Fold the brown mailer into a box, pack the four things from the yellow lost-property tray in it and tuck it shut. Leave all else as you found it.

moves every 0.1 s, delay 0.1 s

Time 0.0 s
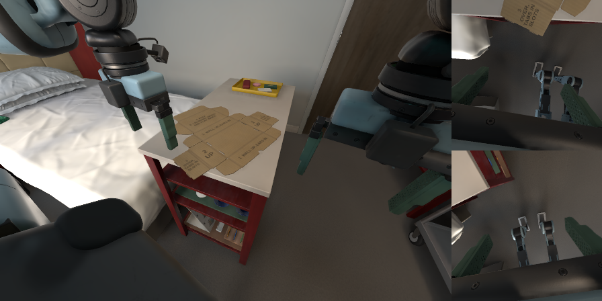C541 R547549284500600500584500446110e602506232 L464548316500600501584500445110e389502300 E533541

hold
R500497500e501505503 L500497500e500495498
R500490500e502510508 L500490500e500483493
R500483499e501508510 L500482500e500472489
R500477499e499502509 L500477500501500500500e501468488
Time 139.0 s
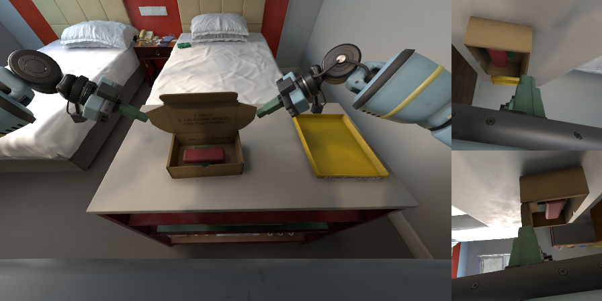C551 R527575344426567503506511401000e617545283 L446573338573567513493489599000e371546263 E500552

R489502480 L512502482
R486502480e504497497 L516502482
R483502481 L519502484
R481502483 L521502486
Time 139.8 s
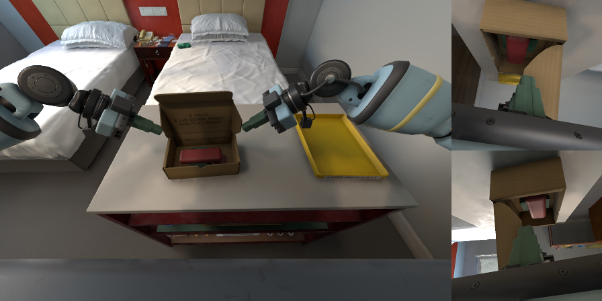C551 R515577331425567503507511401000e618544282 L459574327574566512494489599000e370547260 E500552

R525499511 L473499508e495496492
R528498516 L471498513
R515494529 L482495528
R498491542 L497492542
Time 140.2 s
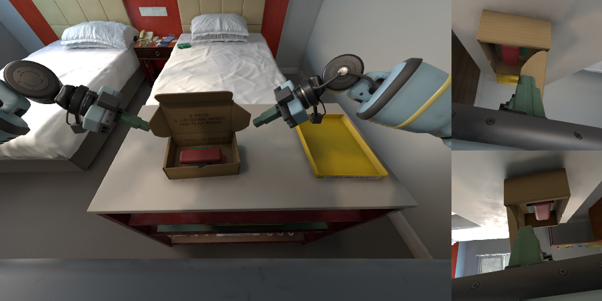C551 R525576337425566503506511401000e621545281 L449574332574566513493489599000e368546259 E500552

R491492533 L504493533
L503497514
R500499500
hold
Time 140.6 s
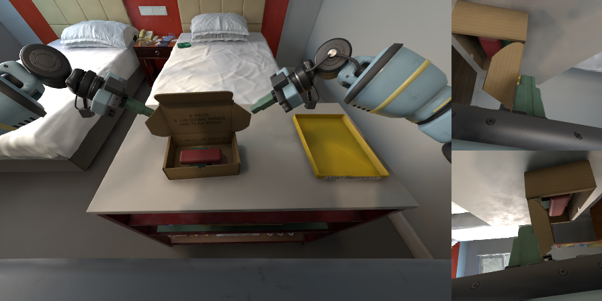C551 R523574347425567502507511401000e613545286 L450571343574566512494489599000e375547267 E500552

hold
hold
R500500501 L499500501
R500500501 L499500501
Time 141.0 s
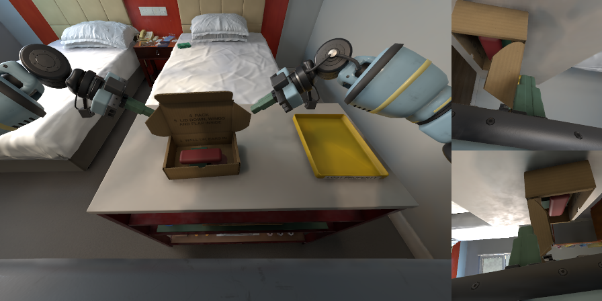C551 R523574347425567503506511401000e613545286 L450571343574566512493489599000e374547267 E500552

hold
hold
R493501500499500500540 L500501499499500500540
R486500499499499500500 L500501497499499500500
R484500499499499500500 L500500497499498500500
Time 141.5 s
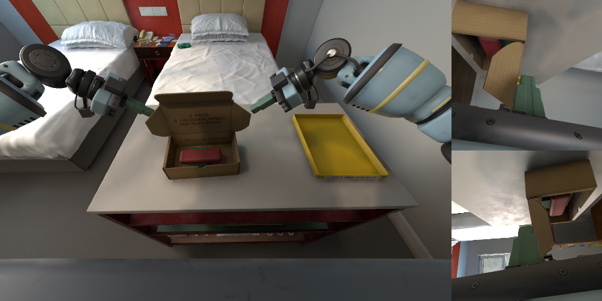C551 R522574348425566502506511401000e612545287 L449571343574566512493489599000e375547268 E500552

R484500498499499500500e491496506 L501500496
R486501495499499500500 L506500494499500500500
R487500491 L511501492
R486501491 L516500494
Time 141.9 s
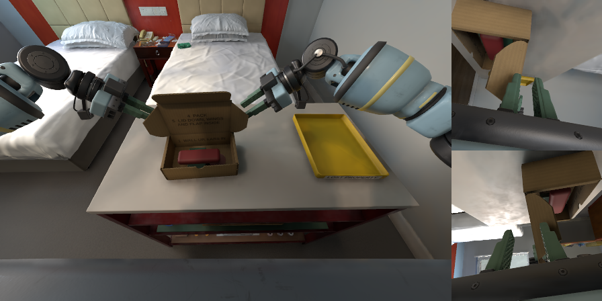C551 R515574346425567500508509401040e608543289 L450571341574566512492491599026e374546266 E500552

R484500493 L518500496e503497504
R481499497 L520499499
R480498500 L520498502
R483499501 L517499505
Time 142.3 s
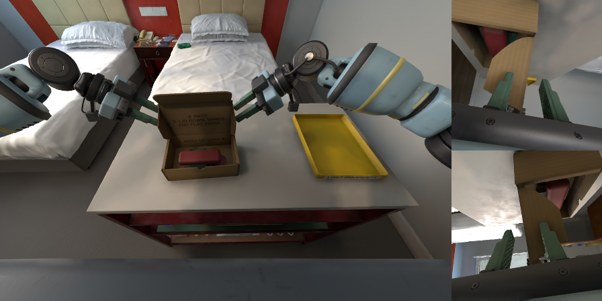C551 R508574344426567500508509401040e606543291 L457571339574567512492491599040e375546268 E500552

R487499503 L512500506
L506500503
R497500501
hold
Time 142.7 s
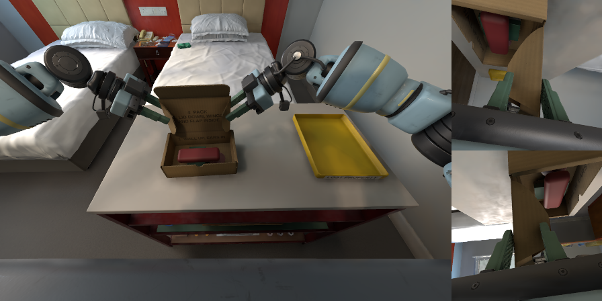C551 R503573344425567500509509401040e601543293 L462571341574567512492491599040e378546271 E500552

hold
L500500503500500500490
L500499505500500500490
L500499504500499500490
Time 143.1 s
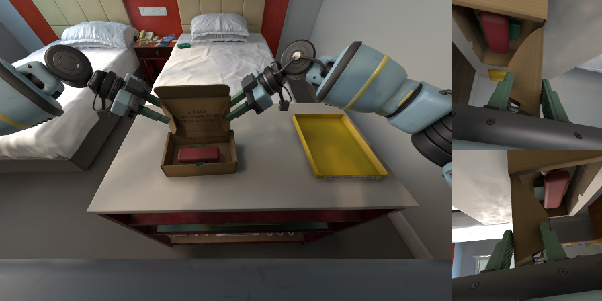C551 R503573344425567500508509401040e601543293 L462571342574567512492491599033e378546272 E500552

R498500500 L500500502500499500490
R491499502 L500500500500500500490
R485499503 L501500500501500500490
R488500502 L501500500501500500490
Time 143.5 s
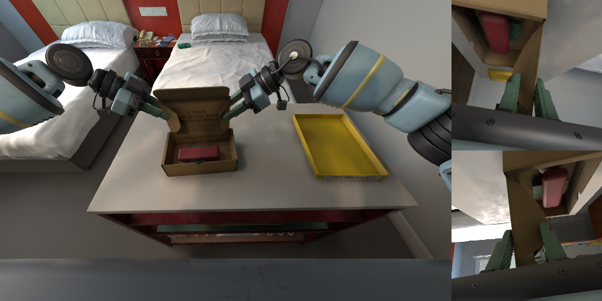C551 R500573345425567500508509401040e600543293 L462571342574567512492491599016e378546272 E500552

R496500501 L500500500500500500494
L500500500500500500494
hold
hold
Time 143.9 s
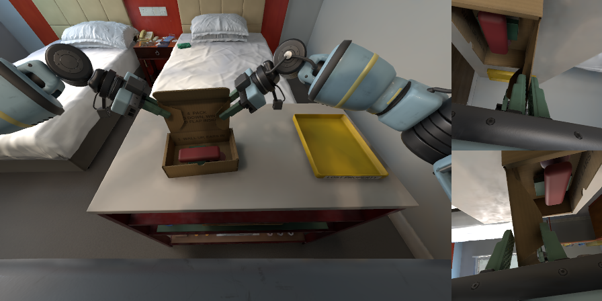C551 R499573345425567500508509401040e598543294 L462571342574567513492491599006e378546272 E500552

hold
L501500499500500500490
R500499499
L501500499
hold
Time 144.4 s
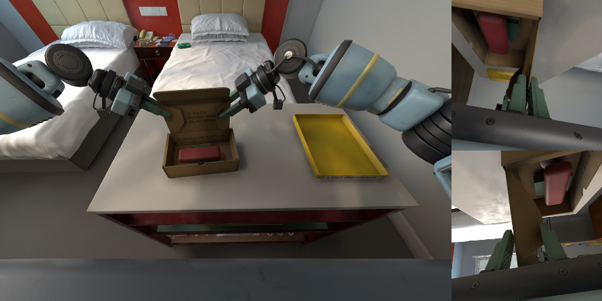C551 R499573345425567500508509401040e598543294 L462571342574567513491491599005e378546272 E500552

hold
R502501494507501501460 L503501494507501501500
R505503486515503501500 L506503488515502502500
R507506481520503501500 L507505483519503502500
R506508480521502502500 L505506483521502502500
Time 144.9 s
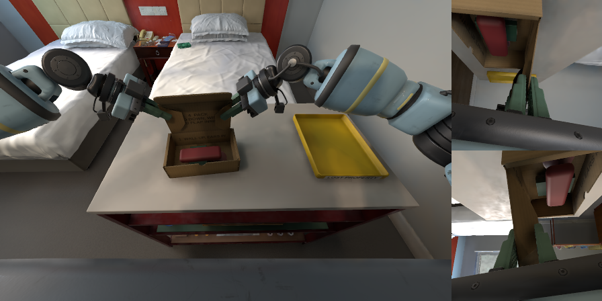C551 R500574342425565509506520402017e604542292 L464571339573566519494479598005e376546269 E500552

R504511483520502502500e523496486 L504507486520500502500
R504511485518503502500e518493488 L504508487518500502500
R504512485517502502500 L505508488517501501500
R504513486517502502500e513524489 L504508488516501501500
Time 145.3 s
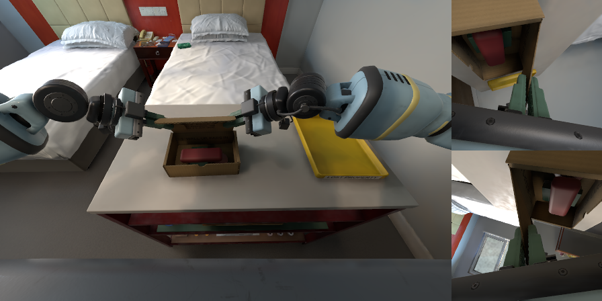C551 R502576334424558530504550414007e614540286 L466574333572559537497449586006e370548260 E500552

R503515487516502502500e513542487 L503509489516501501500
R503516488516502503500e510552484 L504510489517501501500
R504518489518502503500e507556480 L504512489518502500500
R505519488519502503500e506554476 L505514488520503500500e497520483
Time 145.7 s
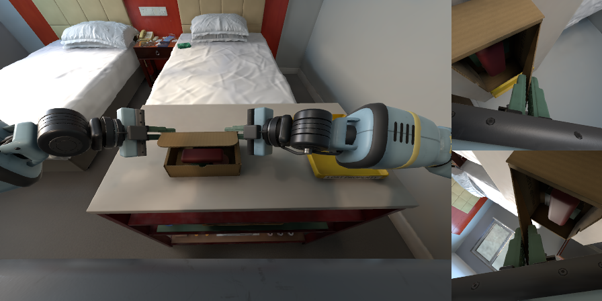C551 R503580328424545546502573431007e619554280 L467578328571549551500427569006e366550253 E500552

R504518490517502503500e502551474 L505513490518503500500e499525485
R502516493512501502500e498550473 L504511492513502500500
R501514496509501502500e492555469 L504509495509502499500
R501513496508501502500e486559463 L504509496509503499500
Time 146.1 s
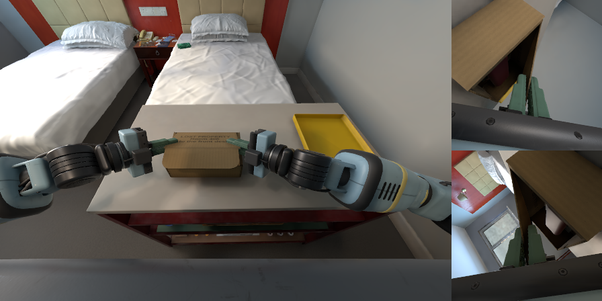C551 R504585324424529558499589454007e620575270 L468583324572534561503411546006e365560246 E500552

R501514495508501502500e481558458 L505509495509503499500
R502515495509501502500e476556451 L505510495510503500500
R502517495511502502500e472552446 L506511495512504500500
R502510498502502502500e476534465 L505505498503503499500
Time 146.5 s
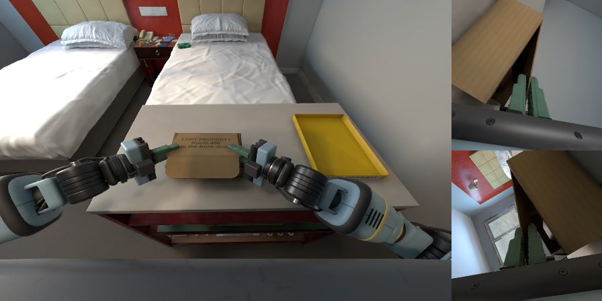C551 R505588322425519564499596471007e613599253 L469586322573524565504405531006e366567242 E500552

R501499501487501502500e483513495 L504494502489501498500e498486512
R500492505479501502500 L502487506481501499500e497473519
R499491507478501502500 L501485509479500499500
R499491508478501502500 L501485510479499499500
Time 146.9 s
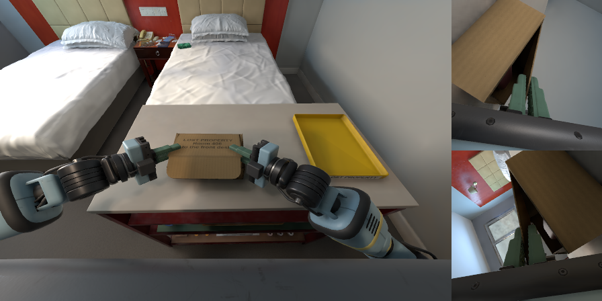C551 R506588321426521564498594466007e606606249 L470586322574526562504406535006e366564245 E500552

R499491509476501502500 L500485511478498499500
R499490510475501502500 L500485513476498499500
R498492509478501501500 L500488512480498499500
L500494507489498500500
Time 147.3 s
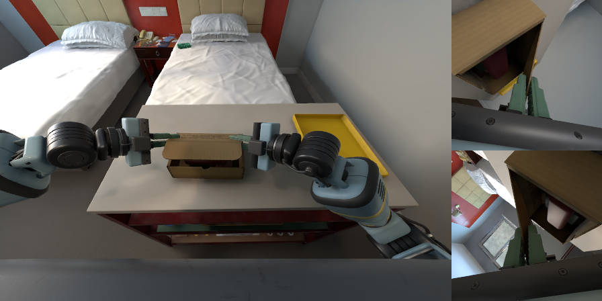C551 R506580325426542552497576435007e603599263 L470579326575546547505425566006e367555253 E500552

R499503501495501501500 L500498503
hold
hold
R499505500497500499540 L499502500499497498540
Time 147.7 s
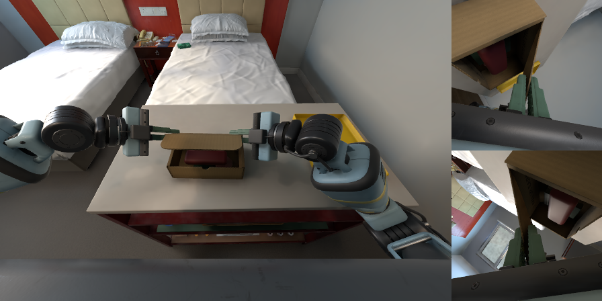C551 R506579326426547548497569428007e602597267 L470577327575551543505431573006e368554256 E500552

R500506500496498498540 L499504498498496497540
R505506498497498499538 L495506495498496498540
R510506495 L491506494499498499530
R516505494 L485505495
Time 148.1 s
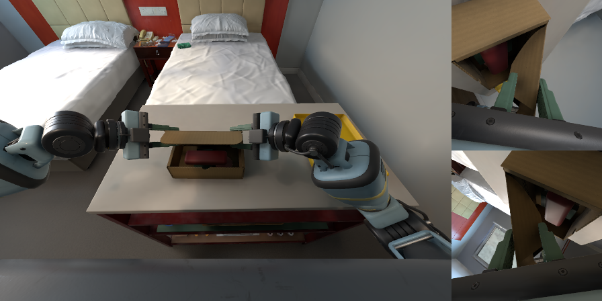C551 R507581326426550545501567426042e603596267 L469579326575549545500433574037e367554253 E500552

R522504496 L480503497
R528502498 L474501499
R530500500 L471501500
R520500500 L480500500
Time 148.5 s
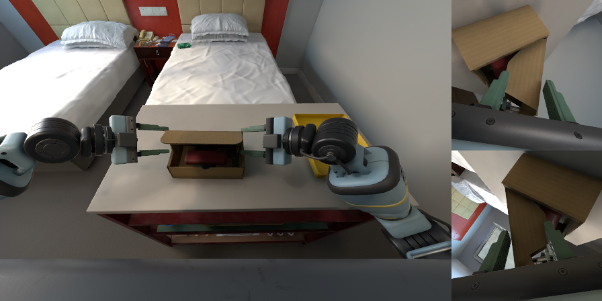C551 R517582324426550545500567426052e611595261 L461580324575549545499433574053e363552246 E500552

hold
hold
L500501500
R500499497500499499460 L500502502500501502460
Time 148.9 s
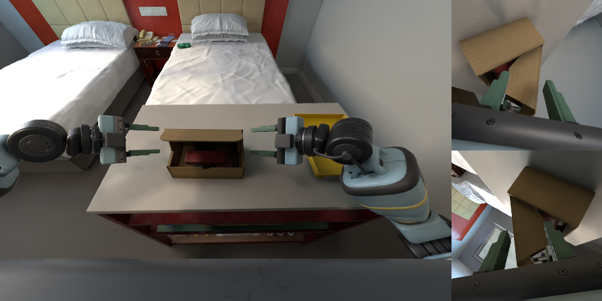C551 R522582324425550544500567426052e615593258 L456580324575549545500433574053e362551243 E500552

R499495482498489494460 L497506515502510508460
R499490465496478488460 L494509529504520514460
R499486458495474486468 L497510531504526517464
R499486456495472485500 L500509528505528519500
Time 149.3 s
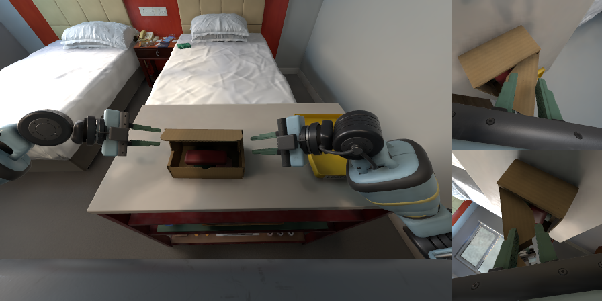C551 R521580316424558531518564425018e617588262 L454582331575556535518432571021e365553250 E500552

R496486460495471485500 L502508528506527519500
R491485466494471485500 L502509531505527519500
R480483479494471485500 L504511531505527520500
R470480490495471485500 L509511528505527520500
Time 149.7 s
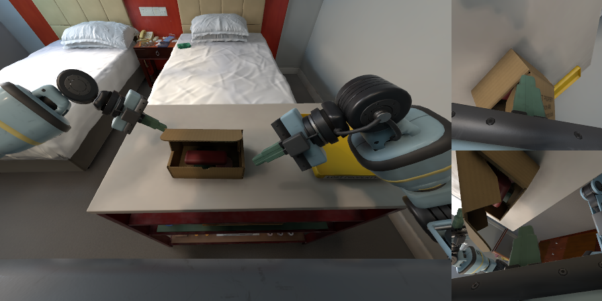C551 R519574299434575495561550438000e613577276 L455586344566575511562438548000e379555272 E500552

R465481498495472485500e443456546 L522510519502522516500
R463483504495472485500e445443539 L537510510499517511500
R460487509495473486500e443439530 L547510503497513509500
R459492511496477488500e441446519 L549509499497511507500
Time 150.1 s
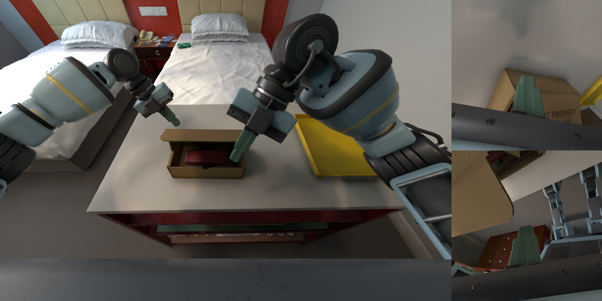C551 R507567297458585469588531465000e589558295 L462590352549587495586453522000e401552289 E500552

R472495508498486492500e458464509 L550508497497511507500
L548508497497510506500
L533505498498506504500
hold
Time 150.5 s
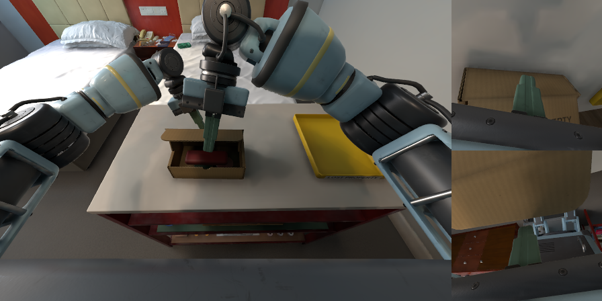C551 R493563300483588455598515491000e571542300 L486594351536591481593465507000e424550298 E500552

hold
hold
hold
hold
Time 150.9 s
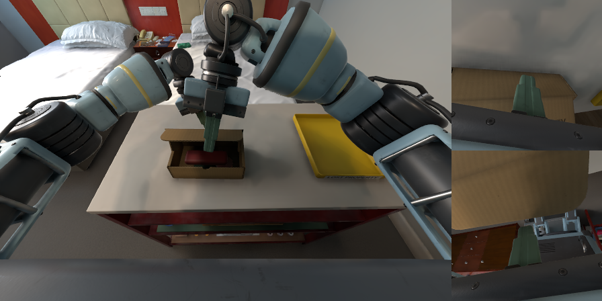C551 R494563300482588456598515490000e572543300 L489594351534592480594466505000e427549298 E500552

L501500500
R500501500 L501500501
hold
R501500500
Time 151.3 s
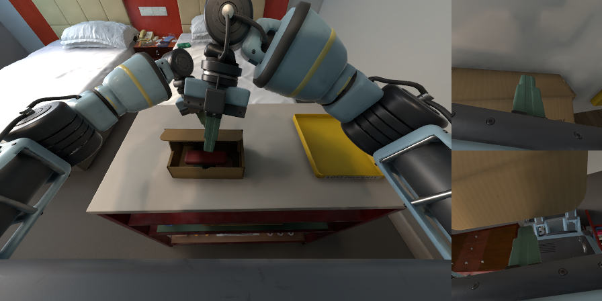C551 R494564301482588456598515490000e572543300 L489594352534592480594466505000e427550298 E500552

hold
hold
R500501502 L508502495
R500503505e501494500 L515503491
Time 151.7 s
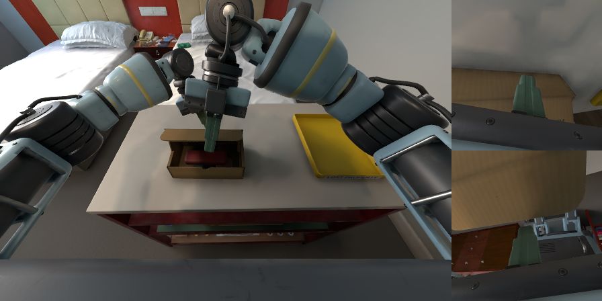C551 R494564301482588456598516490000e572543300 L489594352534592480594466505000e427549298 E500552

R500503506e502491500 L519504489
R500503506e502492500 L517503490
R500508504 L510503494
R500512502
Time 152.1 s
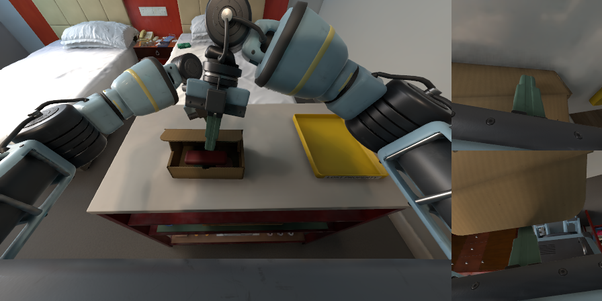C551 R494565303482588456598515490000e572540300 L496596347534592480594466505000e428551298 E500552

R500520501
R500526501 L500500500
R500532503
R500534505501500500500
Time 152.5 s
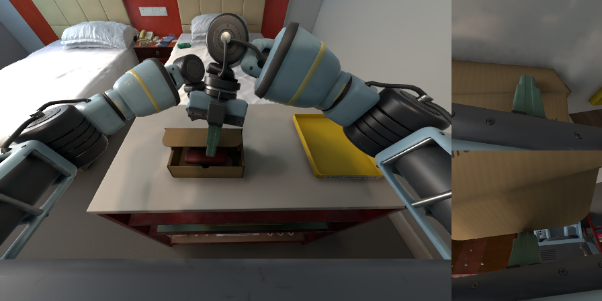C551 R494573303482588456598516490000e573545300 L497596347534592481594466506000e429551299 E500552

R501533508504500500500
R501529510508500500500
R501524511517501499500
R500520510524500498500
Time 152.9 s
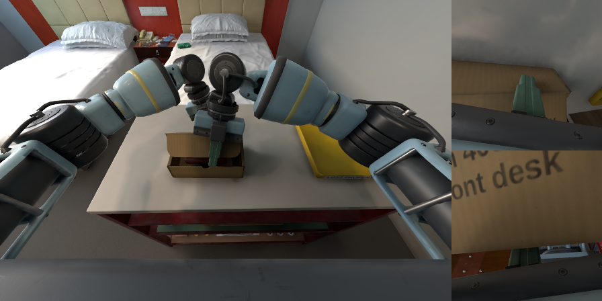C551 R494587306481590460598516491000e575551299 L497596347534592481594466505000e429551298 E500552

R500514507523499493500
R500511505518499489500
R500510503510499492500 L500500499
R500509501
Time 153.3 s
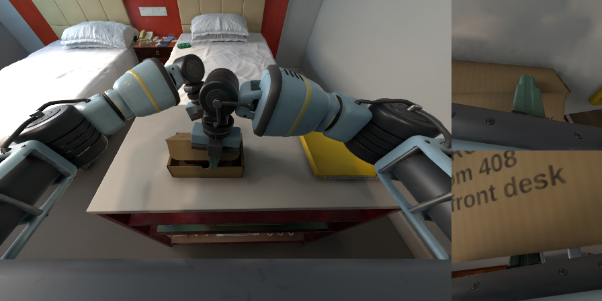C551 R494594309491599491600509497000e575548300 L497596347534592481594466505000e429551298 E500552

hold
R500505500
hold
hold
L500499504
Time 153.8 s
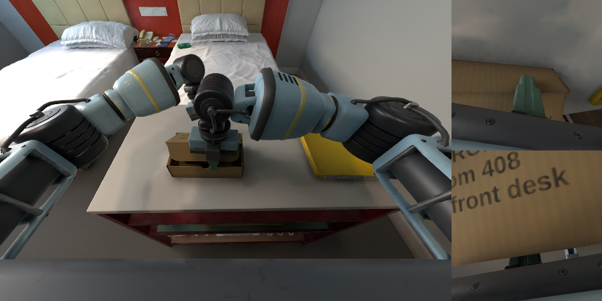C551 R494595309493600494600507498000e574547300 L497596347534592481594466505000e429551299 E500552

L498494507
L489481504503500497500e485489500
L479470498506500495500
L471469488508499493500
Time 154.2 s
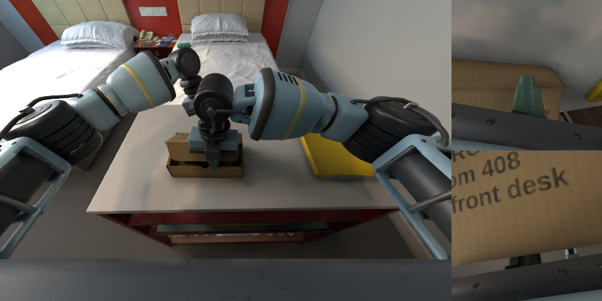C551 R494595309493600494600507498000e573547300 L494590348537592483593464504000e427549299 E500552

L470475478508499492500
L470480473508499492500
L472483470508499492500
R500504500502500500500 L476493467505500495500
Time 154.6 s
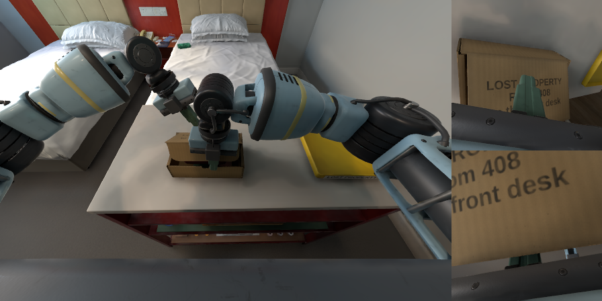C551 R494595309493600494600507498000e574547300 L483581340546589494589454501000e403548291 E500552

R500504500505500500500 L481505465502500497500
R500504500506500500500 L490516476e479506483
R500504500505500500500 L497522489
R500504502503500500500 L500521496499501501500
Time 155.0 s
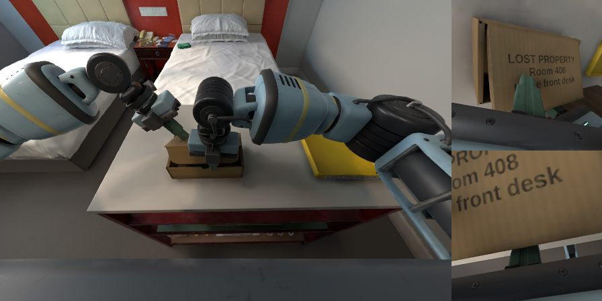C551 R494595309493600502600507498000e574547300 L475582327551586500586449499000e387551280 E500552

hold
hold
hold
R510494492500500501500 L500507500
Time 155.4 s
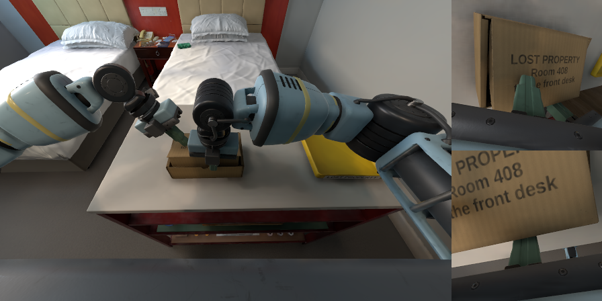C551 R494595309493600504600507499000e574546300 L475585326550586499586450498000e387553279 E500552

R521484485499500502500 L500512499
R531480488499500503500 L500516499
R538483492499500503500 L500517499
R541485494498500503500 L500518500
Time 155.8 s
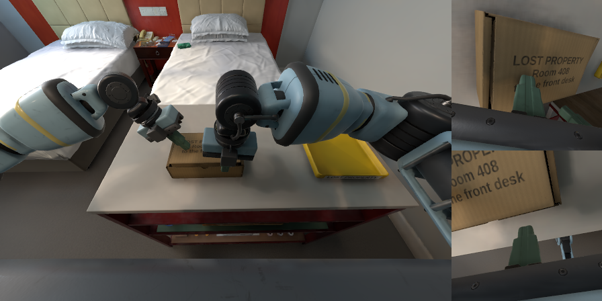C551 R502589305490599504600510498000e584544299 L475589325551586499586449498000e386554279 E500552

R540486495498500503500e542493485 L500516500
R540486495499500502500 L500514500
R540486496499500502500 L500512500
R541485497498500503500 L500505500
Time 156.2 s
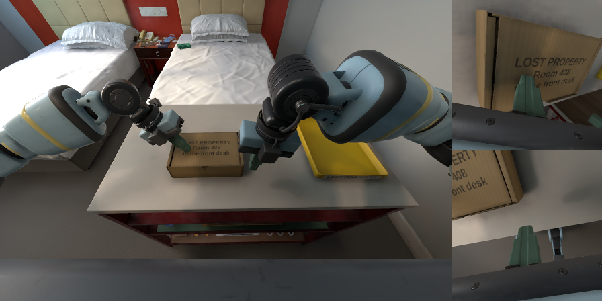C551 R522582302485599502599515498000e603542293 L475593326551586500586449498000e386556278 E500552

R538486497 L500496500
R522492497499500501500 L500484500
R507497499 L500474500
L500481500
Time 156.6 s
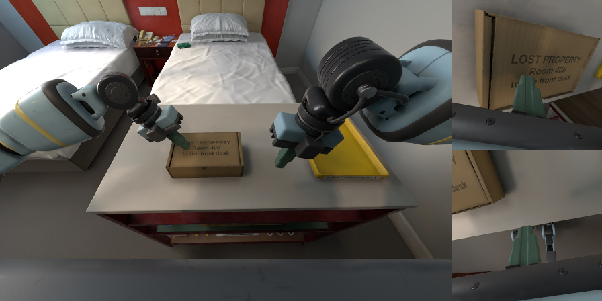C551 R535577300482598500598518498000e617541283 L475588325550586499586450498000e386555278 E500552

L500493501
hold
L500500500
hold
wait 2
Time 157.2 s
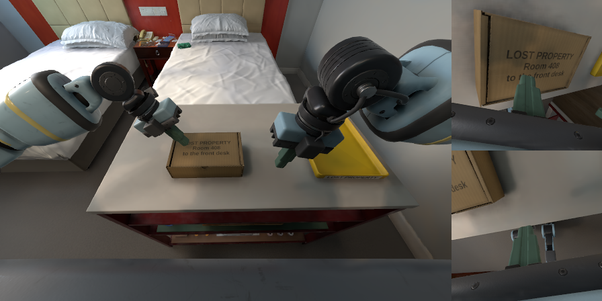C551 R535577301483598500598517498000e618541283 L475585325550586499586450498000e387553279 E500552

R499500500 L499500499
hold
hold
hold
R500501500500500500540 L483495497500498504540e490490493
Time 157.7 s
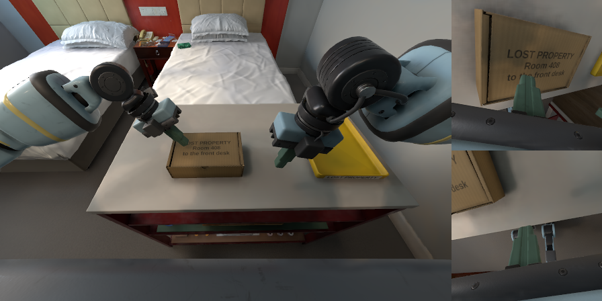C551 R534577300483598500598517498000e617541283 L474585325550586499586450498000e386553279 E500552

R500500500500500500540 L466489493500496507540
R499500499500500500540 L461485491500497508540
R500500500500500500540 L462486490499499509540
R500500500500500500540 L464486490499500509540
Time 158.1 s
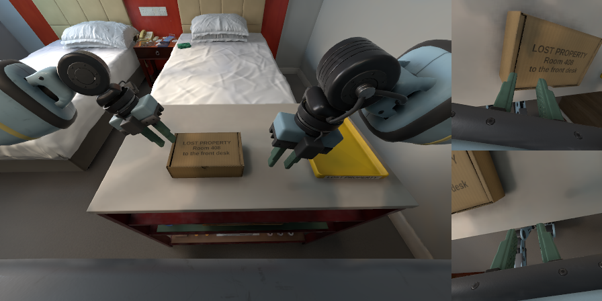C551 R534577300483598500598517498038e617541283 L461580322541591501591459502038e381548274 E500552

L465486490500500508500
R500500500 L464486490500500508500
L467488490499500508500
L479492494499500505500
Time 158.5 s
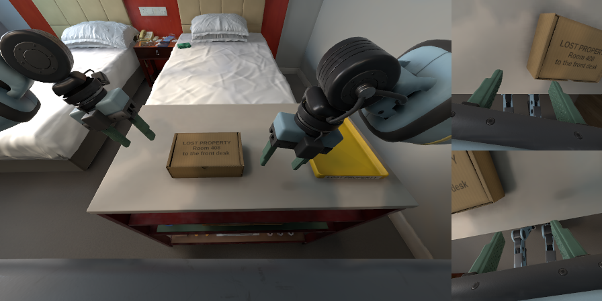C551 R534577301482598500598518498070e617541283 L445574318529596501596471502071e374543267 E500552

L493497499500500502500
hold
L501501500
hold
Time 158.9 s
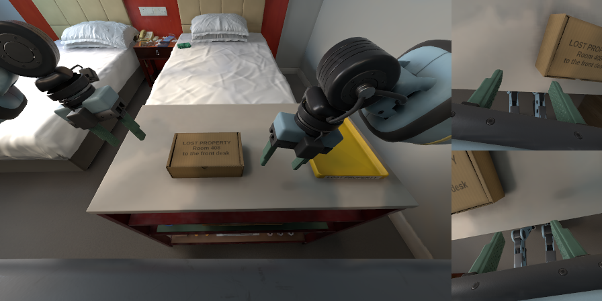C551 R534577301482598500598518498070e617541283 L441573317526596501596474502071e373542265 E500552

hold
hold
hold
hold
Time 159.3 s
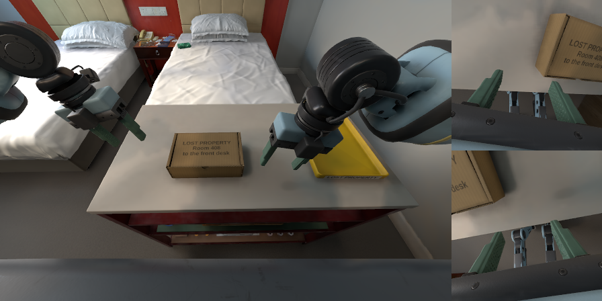C551 R534577301483598500598517498070e617541283 L441573316526596501596474502071e373542265 E500552

hold
hold
hold
hold
